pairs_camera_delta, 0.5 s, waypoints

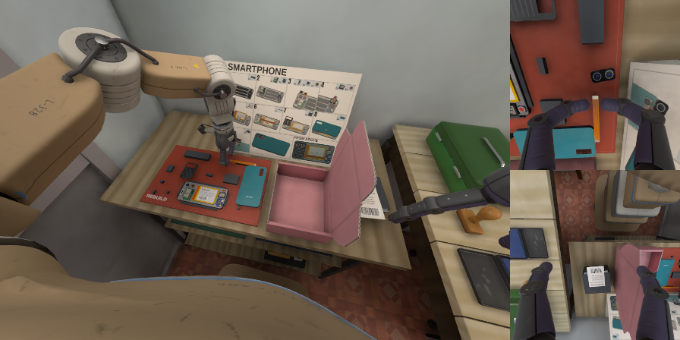R 290 86 268, 0 60 80, -97 -20 15, 126, tips 0 -74 146, 0 74 147. L -94 -41 670, 0 59 81, 21 -79 58, 15, tips 0 16 130, 0 -15 131. Base. Camera 543, 0 -59 -80

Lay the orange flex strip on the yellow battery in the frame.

R: position x=+0 y=+0 z=+0 rotation rx=+0.0 ry=+0.1 rz=-0.1 | L: position x=-1 y=+9 z=+13 rotation rx=-0.1 ry=+0.0 rz=-0.1 thumb thumb_x=+0 thumb_y=+0 thumb_z=+0 index index_x=+0 index_y=+0 index_z=+0 | base forward=+0 left=+0 turn_left=+0.0
